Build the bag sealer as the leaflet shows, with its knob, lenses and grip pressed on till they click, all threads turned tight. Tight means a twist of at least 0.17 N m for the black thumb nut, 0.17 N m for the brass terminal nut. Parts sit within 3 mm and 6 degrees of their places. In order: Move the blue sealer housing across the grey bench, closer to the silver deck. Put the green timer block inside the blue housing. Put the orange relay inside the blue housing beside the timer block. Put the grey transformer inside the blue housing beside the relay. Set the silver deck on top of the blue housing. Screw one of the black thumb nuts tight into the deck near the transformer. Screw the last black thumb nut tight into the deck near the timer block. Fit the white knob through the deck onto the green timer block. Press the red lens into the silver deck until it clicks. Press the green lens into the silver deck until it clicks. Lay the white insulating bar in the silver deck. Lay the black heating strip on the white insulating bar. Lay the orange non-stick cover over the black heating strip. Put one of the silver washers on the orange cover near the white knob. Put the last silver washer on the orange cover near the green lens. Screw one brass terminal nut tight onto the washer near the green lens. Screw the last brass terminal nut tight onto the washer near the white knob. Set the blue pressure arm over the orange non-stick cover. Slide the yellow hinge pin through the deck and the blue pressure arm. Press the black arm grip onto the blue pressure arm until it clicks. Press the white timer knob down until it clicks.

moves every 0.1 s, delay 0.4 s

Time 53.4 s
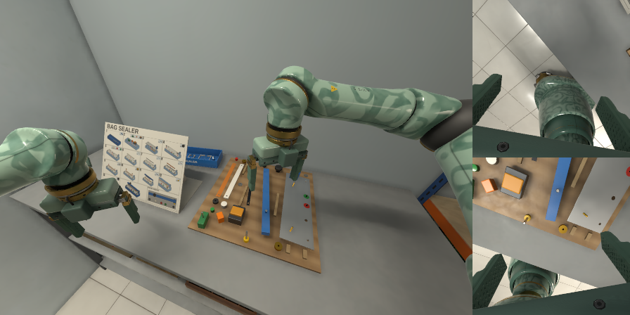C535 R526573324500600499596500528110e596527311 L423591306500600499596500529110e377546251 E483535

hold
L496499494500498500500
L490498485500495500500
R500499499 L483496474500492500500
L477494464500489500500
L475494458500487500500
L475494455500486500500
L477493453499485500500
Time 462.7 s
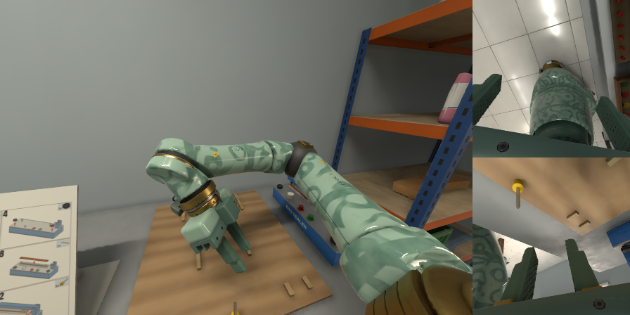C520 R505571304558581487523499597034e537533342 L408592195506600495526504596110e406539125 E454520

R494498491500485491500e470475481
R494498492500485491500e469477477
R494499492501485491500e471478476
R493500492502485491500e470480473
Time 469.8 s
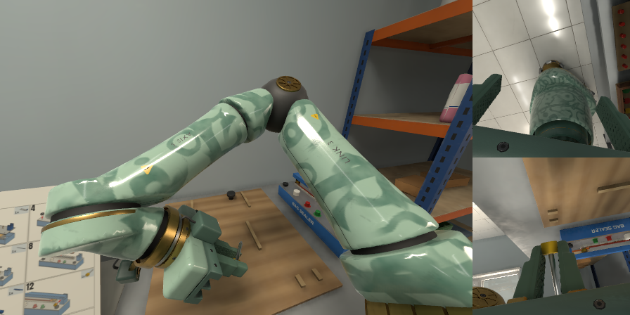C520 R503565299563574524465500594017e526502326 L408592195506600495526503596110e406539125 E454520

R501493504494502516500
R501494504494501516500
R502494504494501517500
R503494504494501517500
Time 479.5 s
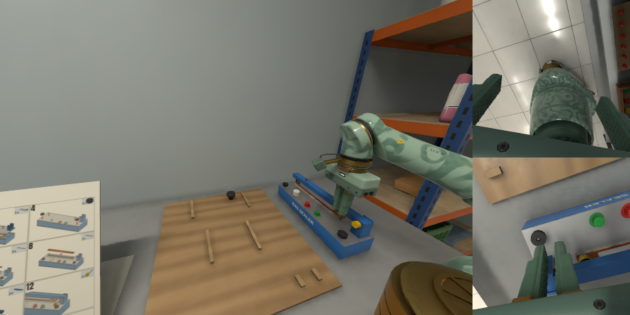C520 R569572342501600500486500599010e619542297 L408592195506600495526504596110e406539125 E454520

R458505532501517500506
R458507532500512500500
R457510532500507501505
R457512532501505501500
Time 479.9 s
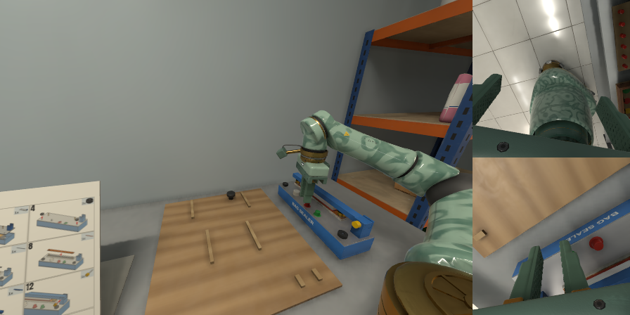C520 R551573356501600500514500599021e606543317 L408592195506600495526504596110e406539125 E454520

R458513533501504500506
R458514533501504500500e456503522
R458514532502504500506e456499518
R459513532502504500500e454497515
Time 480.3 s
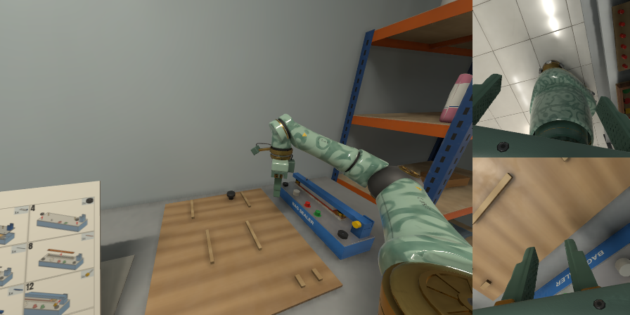C520 R533578370500600499528501596032e588547332 L408592195506600495526504596110e406539125 E454520

R459514532501504500506e449498513
R460513532501503500500
R463512529502503501500
R472509522502503501500
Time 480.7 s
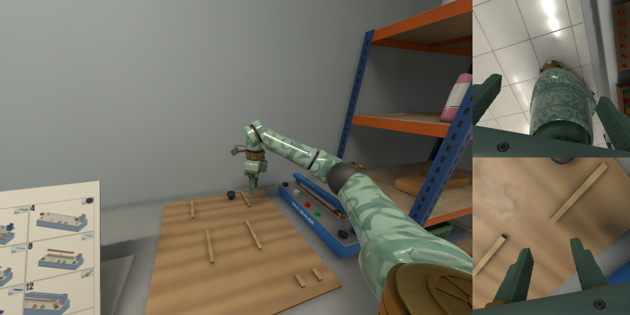C520 R514584385501600499534501594044e568548341 L408592195506600495526504596110e406539125 E454520

R482506516
R492502509
R499500503501500500503
hold
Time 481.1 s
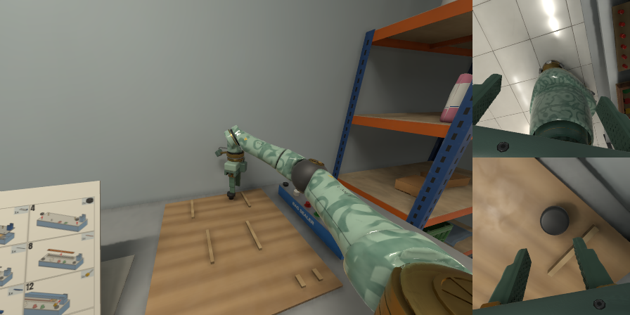C520 R499590396500600499538501592050e546547344 L408592195506600495526504596110e406539125 E454520

R501499501501500500500
hold
hold
hold
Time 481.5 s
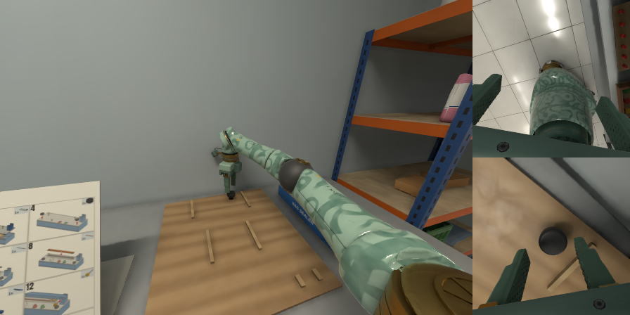C520 R497590399500600499539501592053e541547344 L408592195506600495526504596110e406539125 E454520

R501507500
R502515500
R502519500
R501517500
R500513500
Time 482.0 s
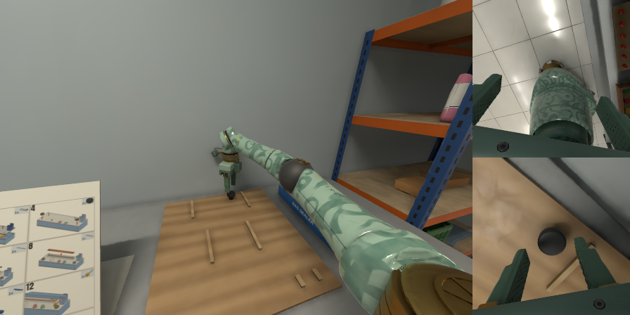C520 R497591399500600500539500592053e542548344 L408592195506600495526504596110e406539125 E454520

R500510500
hold
R501501499
hold
